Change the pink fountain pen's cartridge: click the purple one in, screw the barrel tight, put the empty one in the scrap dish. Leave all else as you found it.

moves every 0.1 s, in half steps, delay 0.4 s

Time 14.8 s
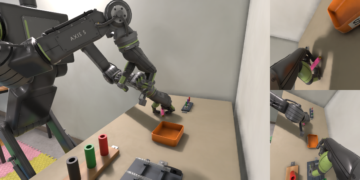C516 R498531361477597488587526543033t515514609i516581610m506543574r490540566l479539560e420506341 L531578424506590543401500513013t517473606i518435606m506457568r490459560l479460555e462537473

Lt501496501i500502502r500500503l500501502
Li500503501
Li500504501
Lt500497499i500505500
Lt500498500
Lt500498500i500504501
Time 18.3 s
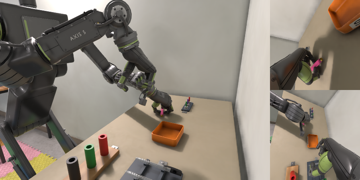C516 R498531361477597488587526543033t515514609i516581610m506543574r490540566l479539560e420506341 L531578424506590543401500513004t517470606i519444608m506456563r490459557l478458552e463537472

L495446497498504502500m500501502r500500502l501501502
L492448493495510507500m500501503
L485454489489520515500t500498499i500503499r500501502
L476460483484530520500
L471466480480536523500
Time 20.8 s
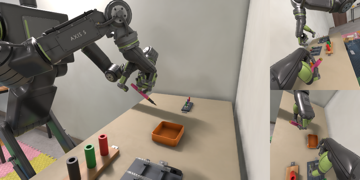C516 R498531361477597488587526543033t515514609i516581610m506543574r490540566l479539560e420506341 L500542398474591468502533594006t517471607i519445608m507456566r490459559l478459554e464537482

L466502476465534487500t500499499m500500499l501500500
L468502476462532486500m500500501r500500501e505494476
L468502474462530486500l500500501e510490479
L468504476464528483500e515488485
L471506480466526483500e518484488
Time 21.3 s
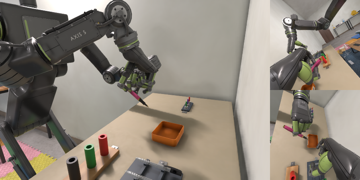C516 R498531361477597488587526543033t515514609i516581610m506543574r490540566l479539560e420506341 L491541390467579448538561569006t518471607i519445608m507455564r490458558l479459552e461538474

L478506484474520485500e517486492
L485502489482512492500m500500501e513488493
L493502495491506496500t499499499
hold
L498502500
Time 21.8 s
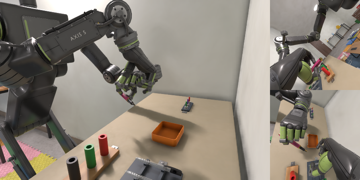C516 R498531361477597488587526543033t515514609i516581610m506543574r490540566l479539560e420506341 L484541384463566435560571538006t518471607i519445608m507456566r490458559l478459553e463536471

hold
Rt501504497i501494497
R495504505t501507499i500497500
R490506512500502500500t501512498i501489497m500500498r500501498l500500498
R484512520502504500500t500503499i500498499m500501500r500501500l501500500e497502495
R479518525502504502500t501502499i501494499l500500501e491500488
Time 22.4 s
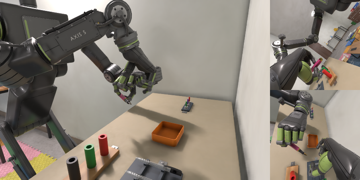C516 R498531361477597488587526543033t515514609i516581610m506543574r490540566l479539560e420506341 L483541383462563433563571531006t517471607i519445608m507456567r490458559l478459553e464535470

R477522525502504502500m500500501r500500501l500500501e492504491
R481522525502504500500t500501500
R483524518t500502500
R486526509t500507498i501492497m500500499r500500499l500500499
R489524504t500501500i500500499m501500500r500499500l501500500
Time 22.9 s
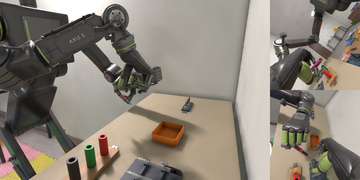C516 R495533365476597490587526541021t516522607i517572608m506544574r490541566l479539559e418508340 L483541383462563433563571531006t517471607i519445608m507456567r490458559l478459553e464535470

R491524504i500502500m500500501
R493518504m500500501
R494512501t500499500
hold
Rr500501500
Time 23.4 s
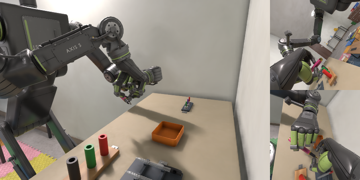C516 R491540369476597491588526540014t517526606i517567607m507544574r490540566l479539559e414513340 L483541383462563433563571531006t517471607i519445608m507456567r490458559l478459553e464535470

hold
hold
Rt501505500i500495500
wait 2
Ri500495500
Rt500501500i501495500
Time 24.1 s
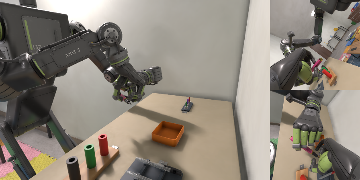C516 R490542369476597491588526540017t517524606i517570607m506544575r490540566l479539560e413514340 L483541383462563433563571531006t517471607i519445608m507456567r490458559l478459553e464535470

Rt500502500i501495500
Rt500503500i501495500
Rt500503500i500495500
Rt500504500i500495500
Ri500495500
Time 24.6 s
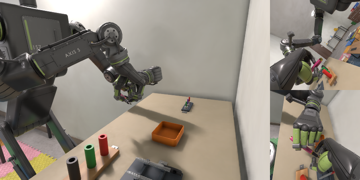C516 R490542369476597491588526540008t518530607i518562608m506543575r490540566l479539560e413514340 L483541383462563433563571531006t517471607i519445608m507456567r490458559l478459553e464535470

Rt500503500i501495500
Rt500499499i500499499
Rt500501498i500497498m500500499r500500499l500500499
Rt501504497i501495496m500500497r500500497l500500497
Rt501505498
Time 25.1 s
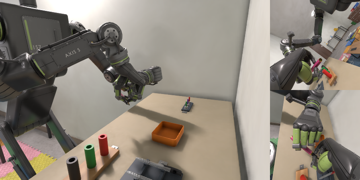C516 R490542369476597491588526540000t518534607i519555609m506543575r490540566l479539560e413514340 L483541383462563433563571531006t517471607i519445608m507456567r490458559l478459553e464535470

Rt500506498i501494497m500500497r500500497l501500497
Ri501497499m500500497r499500497l501500497
Rm500500497
Rt500503499i500497499m500500497r500500497l500500498
Rt500501500i500499500r500500499
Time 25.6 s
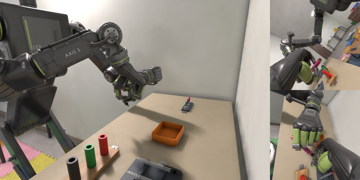C516 R490542369476597491588526540000t518537605i519551606m507543572r491540564l479539557e413514340 L483541383462563433563571531006t517471607i519445608m507456567r490458559l478459553e464535470

Rt500495502i499507501m500500502r500500502l500500501
Rt500490501i498516502m500500502r500500502l500500504
Rt499487501i497518501m500500502r500501504l500499503
Rt499490502m500500505r500501504l500499502
Rt499494500r500500502l500500502
